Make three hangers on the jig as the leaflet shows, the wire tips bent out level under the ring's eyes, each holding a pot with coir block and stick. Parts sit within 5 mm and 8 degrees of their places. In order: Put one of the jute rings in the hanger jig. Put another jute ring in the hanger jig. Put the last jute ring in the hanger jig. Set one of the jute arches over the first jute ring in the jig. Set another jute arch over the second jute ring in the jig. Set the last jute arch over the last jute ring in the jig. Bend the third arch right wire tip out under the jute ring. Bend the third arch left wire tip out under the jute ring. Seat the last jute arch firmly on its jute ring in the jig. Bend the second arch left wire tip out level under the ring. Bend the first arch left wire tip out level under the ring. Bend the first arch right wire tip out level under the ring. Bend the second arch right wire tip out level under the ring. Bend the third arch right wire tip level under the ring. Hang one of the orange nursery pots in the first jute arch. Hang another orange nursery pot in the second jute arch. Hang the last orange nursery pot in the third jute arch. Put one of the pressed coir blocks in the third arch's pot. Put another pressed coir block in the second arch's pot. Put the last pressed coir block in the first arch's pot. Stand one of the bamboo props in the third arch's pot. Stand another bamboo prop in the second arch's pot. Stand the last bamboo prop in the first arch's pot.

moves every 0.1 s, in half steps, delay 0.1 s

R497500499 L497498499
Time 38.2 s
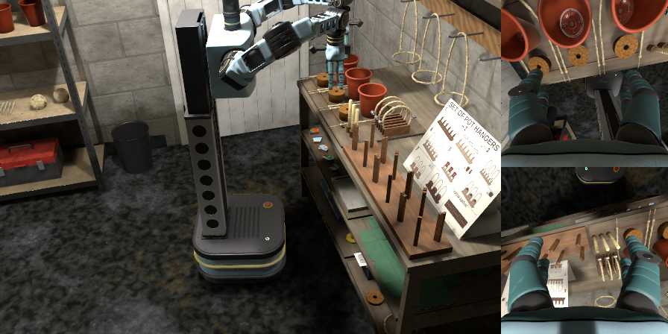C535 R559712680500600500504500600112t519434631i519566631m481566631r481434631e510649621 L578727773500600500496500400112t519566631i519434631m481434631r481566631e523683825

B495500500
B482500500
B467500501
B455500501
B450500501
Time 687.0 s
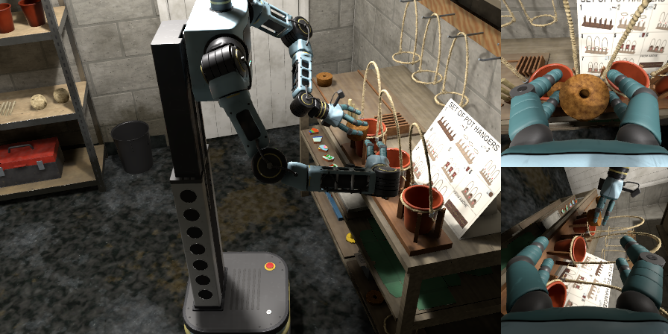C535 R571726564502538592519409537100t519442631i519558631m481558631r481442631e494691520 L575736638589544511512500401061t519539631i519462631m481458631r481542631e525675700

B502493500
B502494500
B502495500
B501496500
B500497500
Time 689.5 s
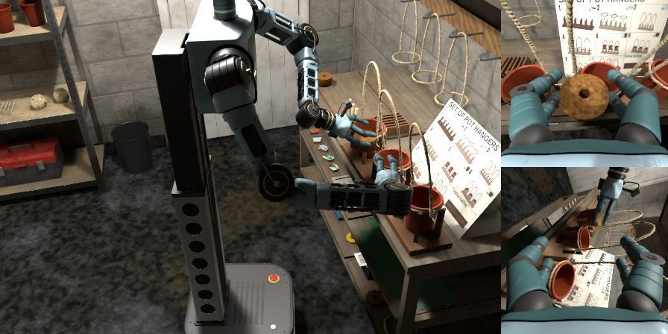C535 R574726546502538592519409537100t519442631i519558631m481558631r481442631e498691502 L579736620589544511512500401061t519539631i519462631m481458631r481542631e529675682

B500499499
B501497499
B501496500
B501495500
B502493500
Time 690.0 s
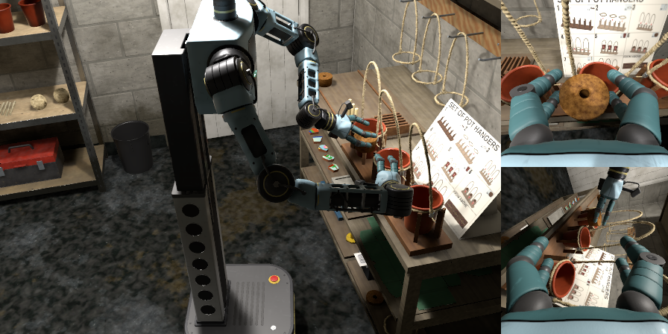C535 R575725545502538592519409537100t519442631i519558631m481558631r481442631e498691501 L579736619589544511512500401061t519539631i519462631m481458631r481542631e529675681

B502492500
B502491500
B503491500
B503490500
B502490500
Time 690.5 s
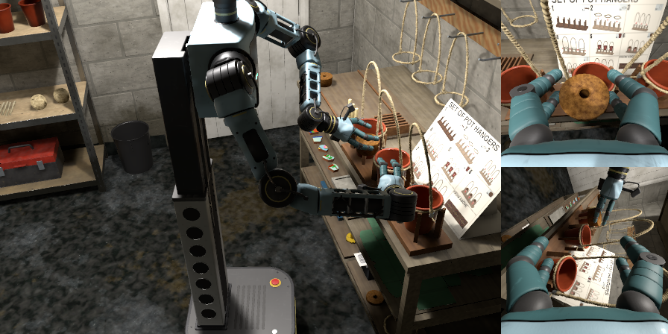C535 R576725540502538592519409537100t519442631i519558631m481558631r481442631e499691495 L580736614589544511512500401061t519539631i519462631m481458631r481542631e531675675

B502491500
B503491500
B502492500
B502493500
B502494499
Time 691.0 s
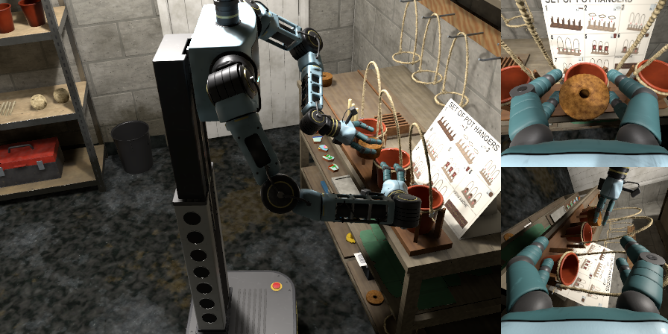C535 R577726535502538592519409537100t519442631i519558631m481558631r481442631e500691491 L581736609589544511512500401061t519539631i519462631m481458631r481542631e532675670

B501495499
B500496500
hold
B501499500
B501497500
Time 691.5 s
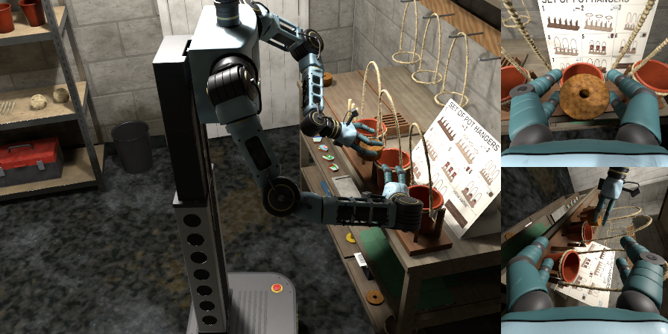C535 R577725533502538592519409537100t519442631i519558631m481558631r481442631e500691489 L581736607589544511512500401061t519539631i519462631m481458631r481542631e532675668

B501495500
B501495500
hold
hold
hold
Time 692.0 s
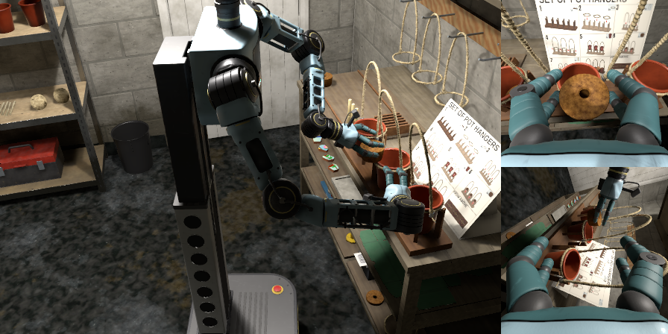C535 R577726531502538593519409537100t519442631i519558631m481558631r481442631e500691487 L582736605589544511512500401061t519539631i519462631m481458631r481542631e532675667

hold
hold
hold
L502500499
L517502506
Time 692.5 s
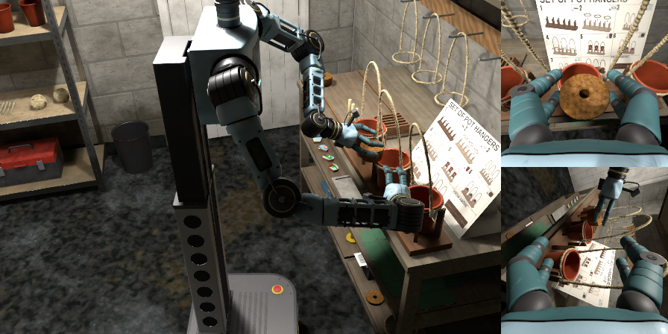C535 R577725531502538592519409537100t519442631i519558631m481558631r481442631e500691487 L582736605589544511512500401061t519539631i519462631m481458631r481542631e532675667

L535506512
L552508518
L563510521
L569510522500498500500
L568512520
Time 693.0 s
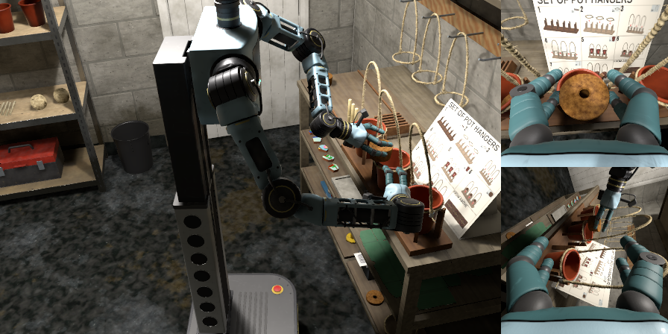C535 R577725531502538592519409537100t519442631i519558631m481558631r481442631e500691487 L592738608589544511512500401061t519539631i519462631m481458631r481542631e533674667

L557518518
L545524513
L527532510
L513538506
L502542503
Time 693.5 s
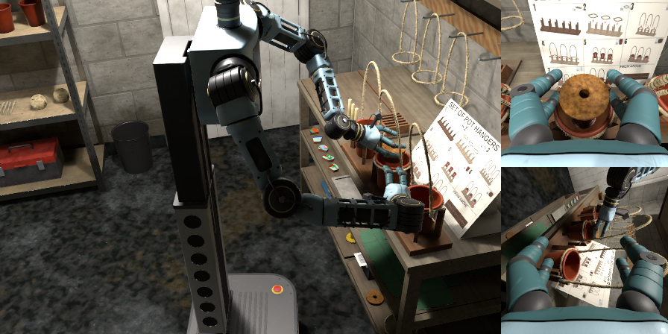C535 R577725531502538592519409537100t519442631i519558631m481558631r481442631e500691487 L601744611589544512513500401061t519539631i519462631m481458631r481542631e534675664

L498540501
L497528502
hold
hold
hold
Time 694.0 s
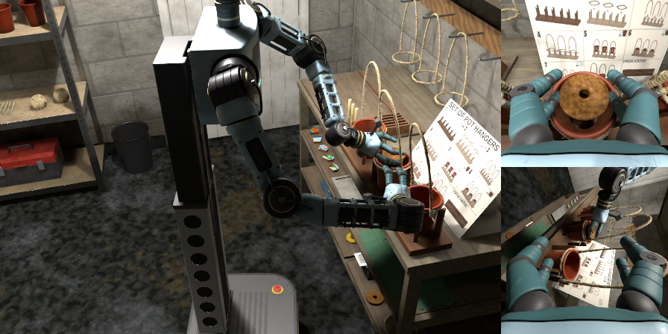C535 R577725531502538592519409537100t519442631i519558631m481558631r481442631e500691487 L601749611589544512513500401061t519539631i519462631m481458631r481542631e533677661

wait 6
Lt500513500i500487500m500533496r500467496
Li500486500m500531497r500469497
Lm500529498r500471498
Lm500528498r500473498
Lm500526498r500474498
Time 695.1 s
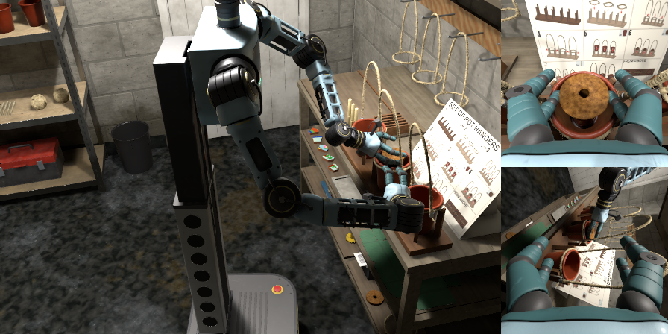C535 R577725531502538592519409537100t519442631i519558631m481558631r481442631e500691487 L601749611589544511513500401086t519551631i519449631m481457633r481542633e533677661

Lm500524498r500476498
Lm500522498r500478498
Lm500521498r500480498
Lm500519498r500482499
Lm500517498r500484499
Lm500516498r500485499
Lm500514499r500487499
Lm500512499r500489499
Lm500510499r500491499
Lm500509499r500492499
Lm500507500r500494500
Lt500502500i500499500m500504500r500497500
Lm500502500r500499500
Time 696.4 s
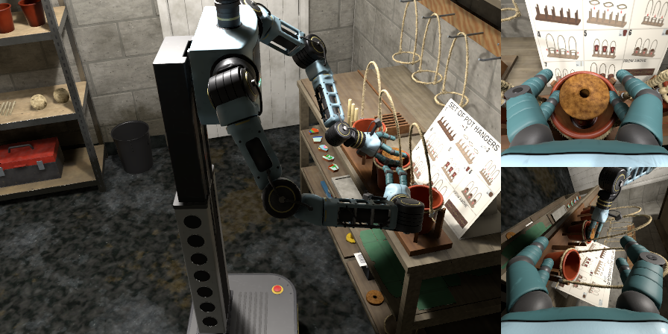C535 R577725531502538592519409537100t519442631i519558631m481558631r481442631e500691487 L601749611589544511513500401088t519552631i519448631m481457632r481544632e533677661

Lm500500501r500501500
Li500499500m500498500r500502500
Lm500496500r500503500
Lm500495500r500504500
Lm500493499r500506499
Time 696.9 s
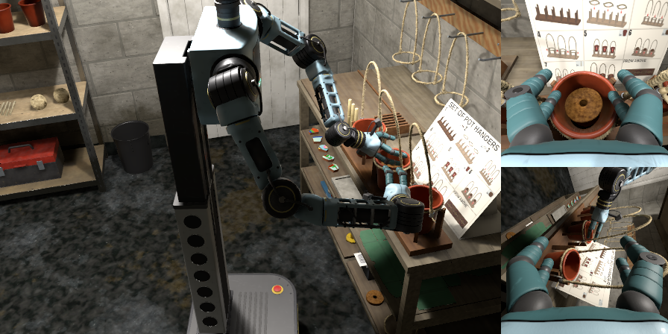C535 R577725531502538592519409537100t519442631i519558631m481558631r481442631e500691487 L601749611589544511513500401090t519554631i519447631m481454632r481547632e533677661

Lm500494499r500506499
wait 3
Lm500499500
hold
hold
L484488500
L470476497
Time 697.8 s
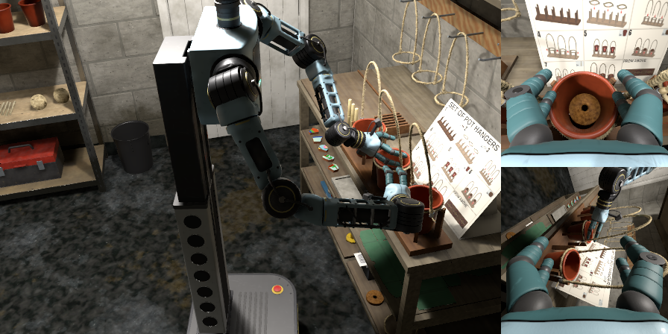C535 R577725531502538592519409537100t519442631i519558631m481558631r481442631e500691487 L601749611589544511513500401091t519554631i519447631m481447631r481553631e533677661

L455468494
L443464490499500498500
L430464488
L419464485
L416466484
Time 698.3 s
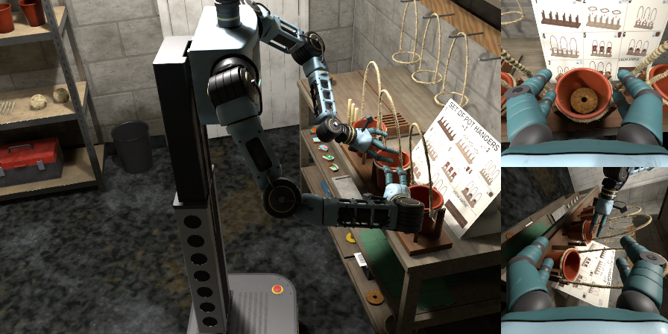C535 R577725531502538592519409537100t519442631i519558631m481558631r481442631e500691487 L591743609589544511512500401091t519554631i519447631m481447631r481553631e532676666

L419468485
L432472487
L447478489
L466488494
hold
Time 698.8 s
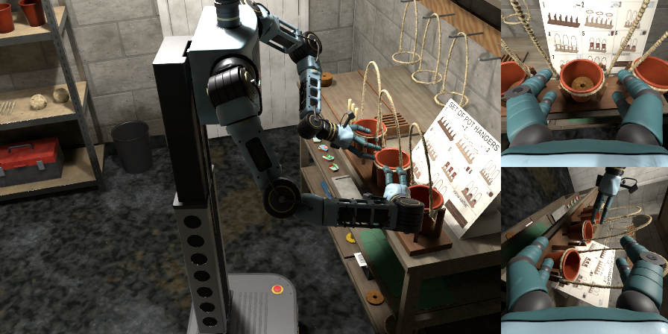C535 R577725531502538592519409537100t519442631i519558631m481558631r481442631e501691487 L577737606589544511512500401091t519554631i519447631m481447631r481553631e530677667

hold
hold
hold
L498498501 B500502500
B498507500
B496515500
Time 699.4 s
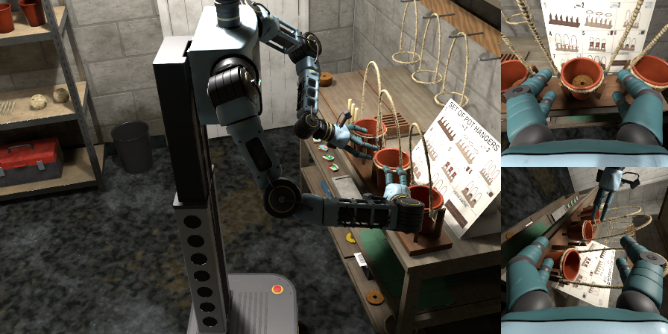C535 R577725531502538592519409537100t519442631i519558631m481558631r481442631e501691487 L576737606589544511513500401091t519554631i519447631m481447631r481553631e530677668

B494524500
B492532501
B489540501
B488546501
B486552501
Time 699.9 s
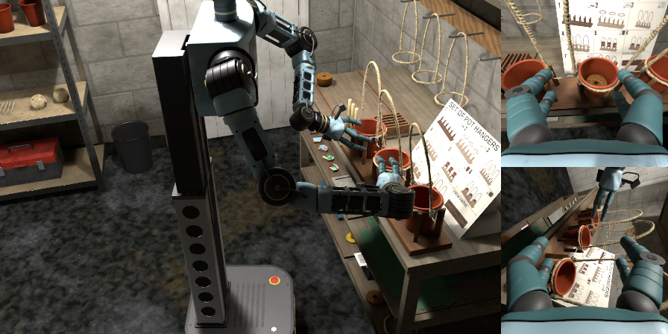C535 R574726546502538592519409537100t519442631i519558631m481558631r481442631e497691502 L573737621589544512513500401091t519554631i519447631m481447631r481553631e527677683

B485556501
B484560501
B484563501
B483566501
B483567501
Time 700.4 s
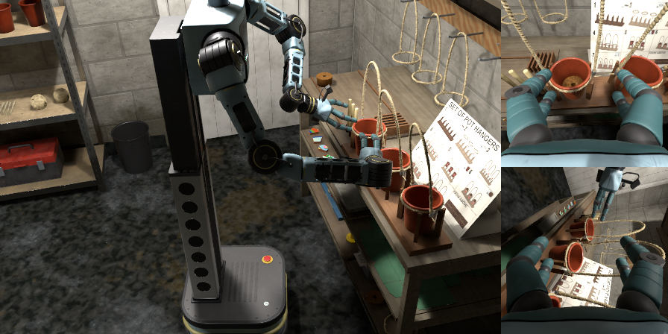C535 R567725582502538592519409537100t519442631i519558631m481558631r481442631e490691542 L565736657589544512513500401091t519554631i519447631m481447631r481553631e518677722

B482567502
B483566502
B483564501
B484560501
B485556501
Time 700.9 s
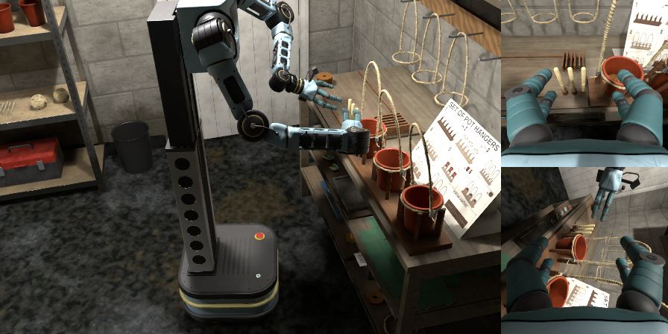C535 R560725617501538592519409537100t519442631i519558631m481558631r481442631e484691571 L558736691589544512514500401091t519554631i519447631m481447631r481553631e512677752

B487551501
B488546501
B490540501
B492532500
B494524500
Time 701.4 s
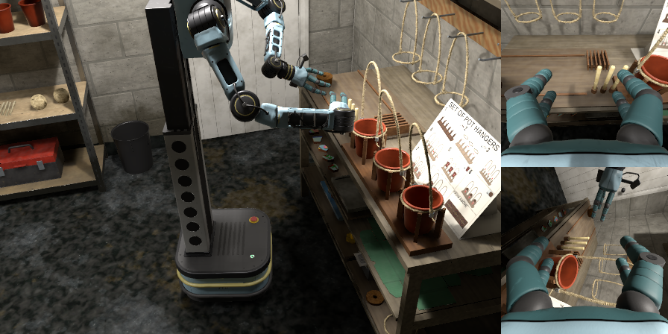C535 R554725647501538592519409538100t519442631i519558631m481558631r481442631e478691602 L551737721589544512514499401091t519554631i519447631m481447631r481553631e505677783

B495516501
B497508500
hold
hold
hold
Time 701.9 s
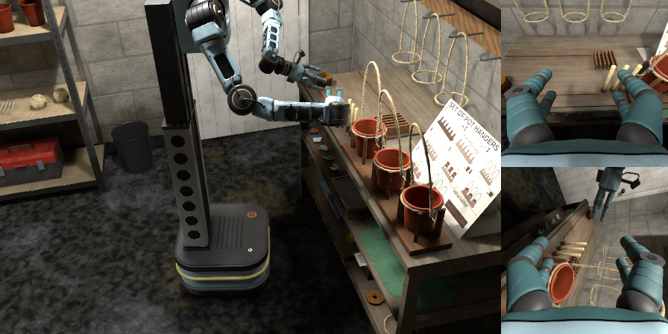C535 R552725653501538592519409537100t519442631i519558631m481558631r481442631e477691607 L550736727589544512514500401091t519554631i519447631m481447631r481553631e504677788

hold
hold
L495500526t500501500i500498500m500498500r500502500
L493500551
L489500581500498500500t500501500
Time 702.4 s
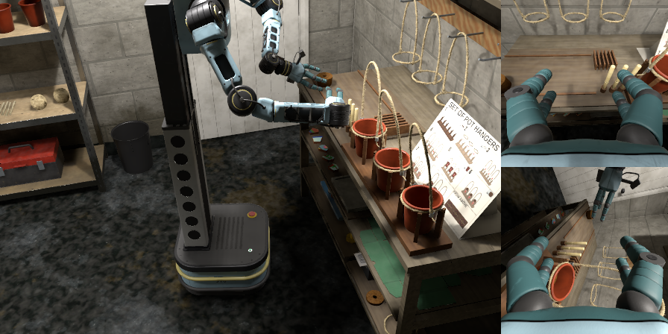C535 R552725652501538592519409537100t519442631i519558631m481558631r481442631e476691607 L550737728589544513514500401092t519554631i519446631m481446631r481554631e503676790

L486502603500496500500
L486502622
L485502632500496500500
L483502637500496500500
L482502638500496500500
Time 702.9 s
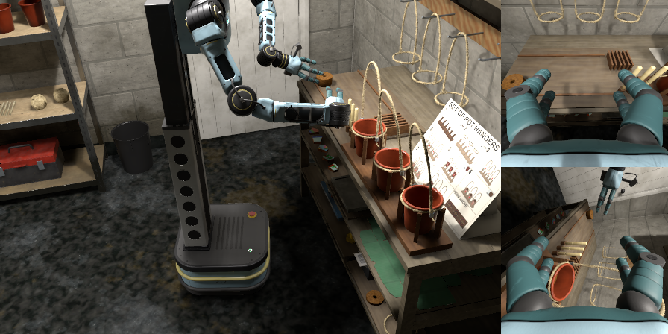C535 R552725652501538592519409537100t519442631i519558631m481558631r481442631e476691607 L548737751589544514516500401093t519555631i519445631m481445631r481555631e494668807

L483502640502496499500
L483502640502494499500
L484502639
L486506638500494500500
L494514636500494500500
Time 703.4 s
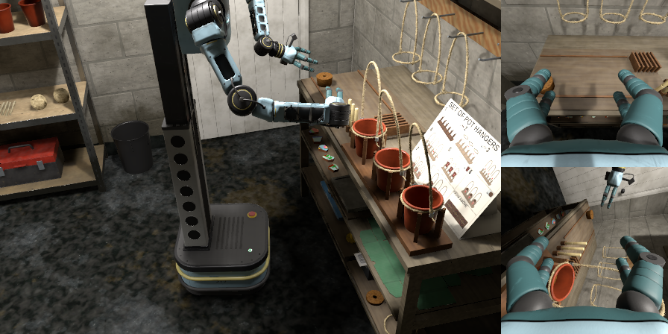C535 R552725652501538592519409537100t519442631i519558631m481558631r481442631e477691607 L545738779588544517519500402093t519555631i519445631m481445631r481555631e479657821

L504528632500492500500
L521544622500490500500e497496502
L537562610500490500500e523514489
L553576594500488500500
L562584577500486500500
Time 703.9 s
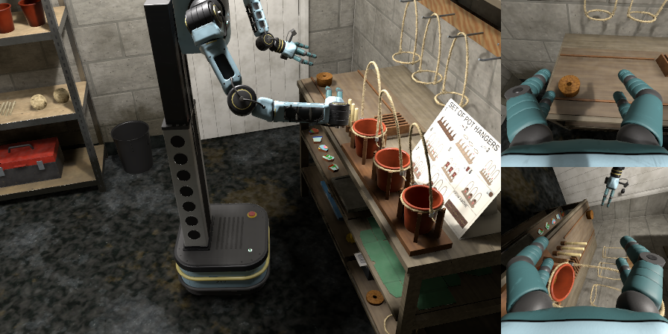C535 R552725652501538592519409537100t519442631i519558631m481558631r481442631e477691607 L547745803588544521523499403093t519555631i519445631m481445631r481555631e476655823

L564584562501486502500
L560576551501488502500
L550564538500490500500
L537550527500492500500
L523530515500494500500
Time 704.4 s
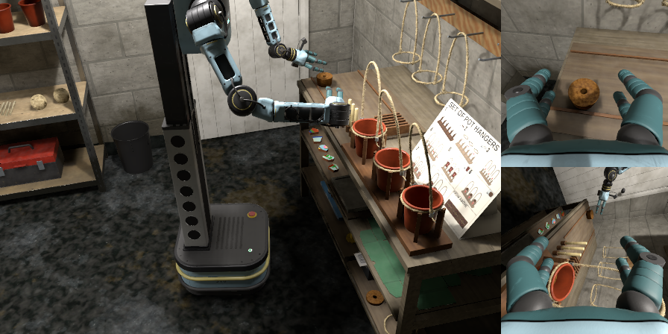C535 R553725652501538592519409537100t519442631i519558631m481558631r481442631e476691607 L561762818586544528531499405093t519555631i519445631m481445631r481555631e487668812

hold
hold
hold
hold
hold
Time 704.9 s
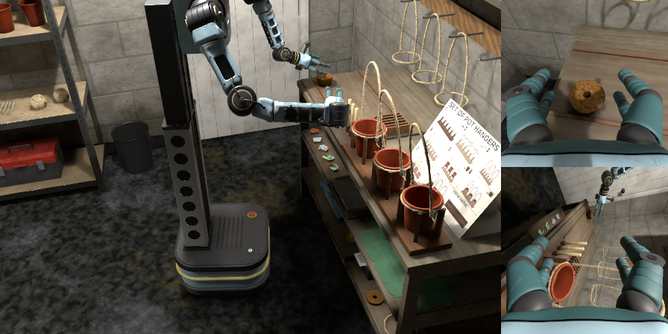C535 R552725652501538592519409537100t519442631i519558631m481558631r481442631e476691607 L563765819585544530533500406093t519555631i519445631m481445631r481555631e488670810

hold
L498500497
hold
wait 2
L507514500
L516528500
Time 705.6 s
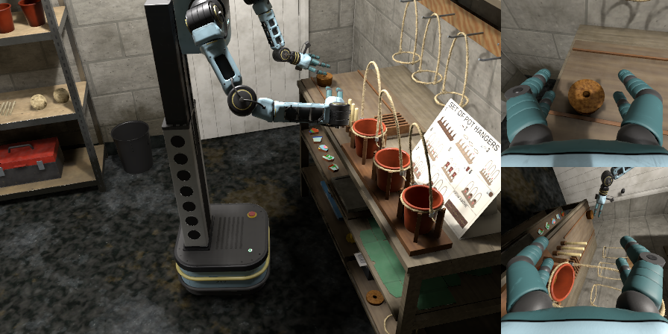C535 R552725652501538592519409537100t519442631i519558631m481558631r481442631e476691607 L563766819585544530533500406093t519555631i519445631m481445631r481555631e489671809

L522538501
L522542501501500502500t500494500i500505500m500506500r500494500
L518542503t500488500i500511500m500512500r500488500
L514540504t500488500i500511500r500488500
L508526502t500495500i500511500m500511500r500489500
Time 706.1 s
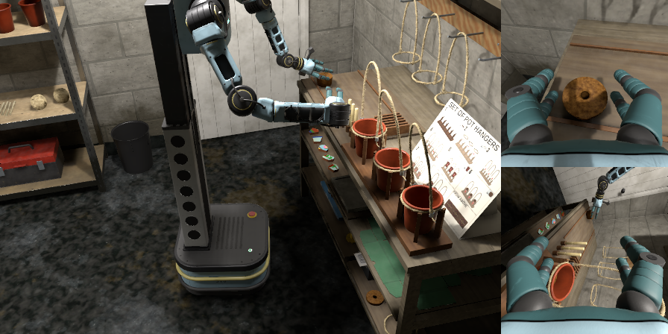C535 R553725652501538592519409537100t519442631i519558631m481558631r481442631e476691607 L568774819585544530533500406079t519546631i519451631m481452631r481547631e491678802

L502514499500498500500t500495500i500504500m500504500r500501500
Lt500496500i500504500m500499500r500502500
Lt500498500m500503500r500496500
Lt500497500i500507500m500509500r500489500
L500498500t500493499i500512499m500514499r500484499
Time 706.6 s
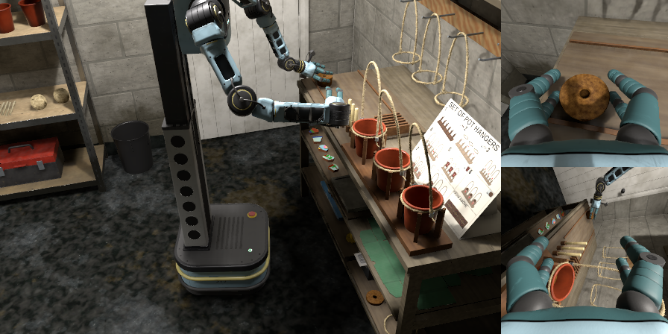C535 R552725652501538592519409537100t519442631i519558631m481558631r481442631e476691607 L568776820585544530534500406063t519540631i519460631m481456631r481544631e491682797

Li500512499m500515499r500484499
Lt500502500i500497500m500505500r500496500
Lm500506500r500495500
L496486498m500507500r500494500
L494466497m500508500r500493500
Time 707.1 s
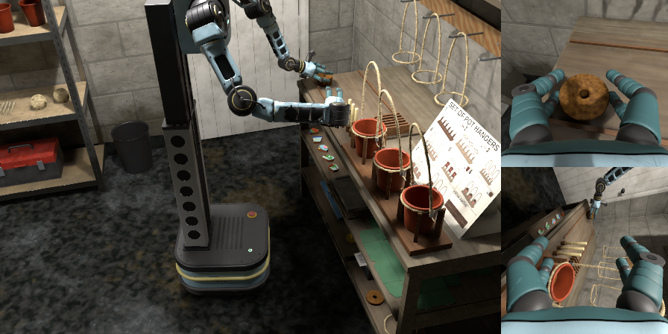C535 R552725652501538592519409537100t519442631i519558631m481558631r481442631e476691607 L569776820584544530534500406059t519538631i519463631m481456631r481544631e491682797

L491438496m500509500r500492500
L488412495m500510500r500491500e493416574
L484390493r500490500e480402581
L481376488m500511500r500489500e468398579
L476374475m500512499r500488500
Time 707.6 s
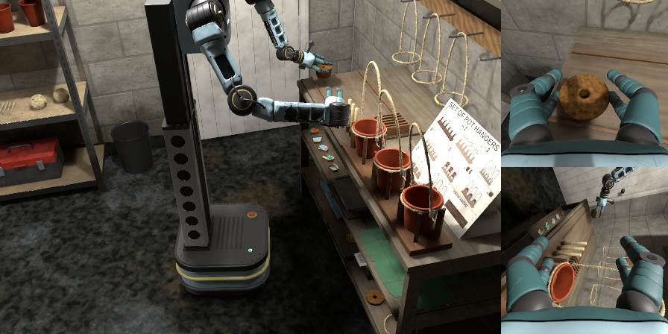C535 R553725652501538592519409537100t519442631i519558631m481558631r481442631e476691607 L567762819584544531534500406062t519539631i519461631m481457631r481543631e490670809

L469378455499504498500m500513499r500487500
L463394433499506498500m500514499
L457416411499508498500m500514499r500486499
L453442393501508497500m500515499r500485499
L452464382502508499500r500484499
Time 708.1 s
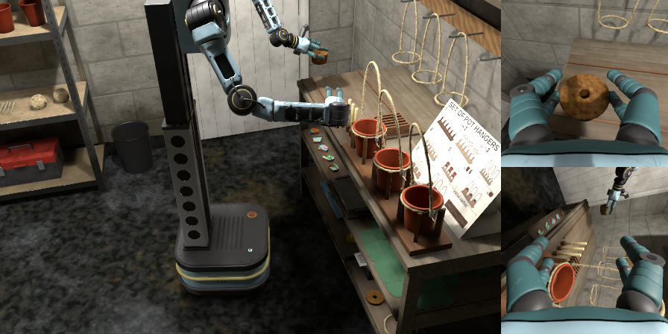C535 R552725652501538592519409537100t519442631i519558631m481558631r481442631e477690607 L560740807585545528532500405062t519539631i519461631m481457631r481543631e481654821

L450480376502508499500m500516499r500483499
L451486373500508500500m500517499e532524479
L455490373499508498500m500518499r500482499
L461492370500508500500r500481499
L470494369500510500500m500519498r500480498
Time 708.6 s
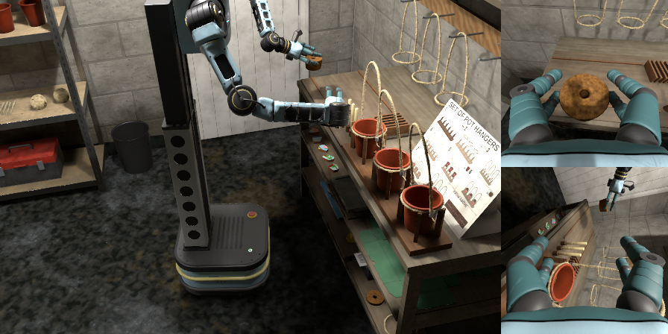C535 R552725652501538592519409537100t519442631i519558631m481558631r481442631e477691607 L551737782586544524527500404062t519539631i519461631m481457631r481543631e483656819

L477496367500510500500m500520498
L488498365500510500500m500521498r500479498
L495500366500510500500r500478498
L504500365499510498500m500522498e561548418
L510502367499510498500r500477497
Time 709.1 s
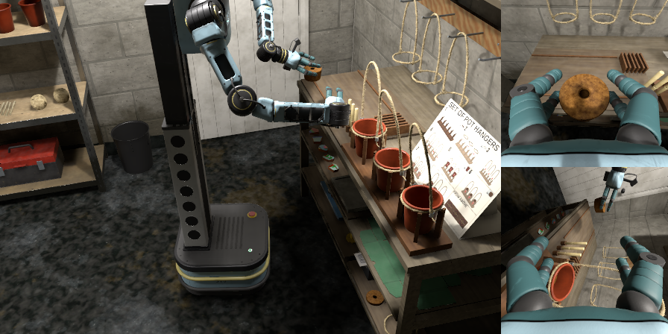C535 R553725652501538592519409537100t519442631i519558631m481558631r481442631e477691607 L548736754588544518520501402062t519539631i519461631m481457631r481543631e494666808

L514502374500508500500m500523497r500476497
L513502383500508500500m500524497
L509500402498508501500m500525497r500475497
L507500422
L504500447m500526496r500474496
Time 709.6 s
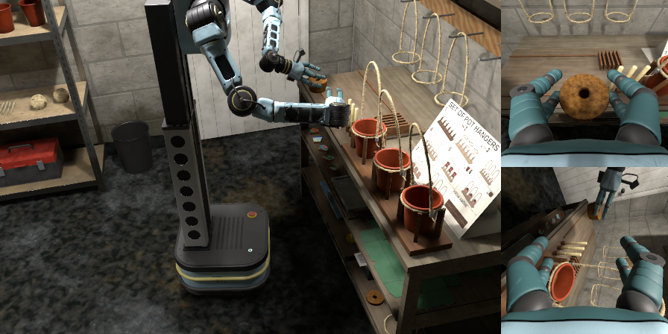C535 R553726652501538592519409537100t519442631i519558631m481558631r481442631e476691607 L550737730589544513515500401062t519539631i519461631m481457631r481543631e504675791

L502500471500504500500m500527496r500473496
hold
Lm500528496r500472496
Lm500529496
Lr500471495
Lm500530495r500470495
